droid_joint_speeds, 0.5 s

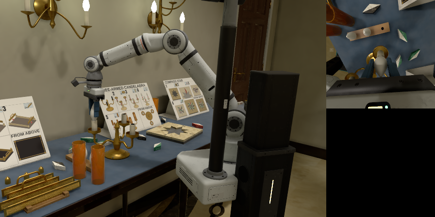R joints -59 35 78 0 66 128, 375 531 992, 1 1 -100, 93 36 1, 34. Torso joints 449. Base. Camera -933 681 1333, 91 -34 -23, -34 -94 4

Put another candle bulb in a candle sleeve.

[0.00, 0.00, 0.00, 0.00, 0.00, 0.00, 0.52, 0.000, 0.000, 0.000, 0.000]
